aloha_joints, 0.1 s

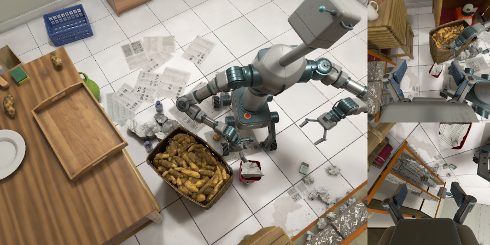R joints 17 54 -30 133 40 -50 147, 423 -161 519, 44 51 -74, -90 23 -37, 96. L joints 99 55 -52 136 -90 64 11, 461 63 879, 33 -72 -61, -93 -36 -8, 96. Torso joints 88. Base. Camera 867 -582 2075, -41 4 -91, 11 99 -1
[1.736, 0.953, -0.900, 2.373, -1.564, 1.118, 0.194, 1.00, 0.302, 0.944, -0.521, 2.316, 0.701, -0.871, 2.565, 1.00, 0.088, 0.000, 0.000, 0.000]

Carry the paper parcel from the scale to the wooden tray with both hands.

[1.624, 0.971, -0.958, 2.432, -1.700, 1.069, 0.171, 1.00, 0.275, 0.928, -0.531, 2.297, 0.670, -0.847, 2.554, 1.00, 0.088, 0.000, 0.000, 0.000]
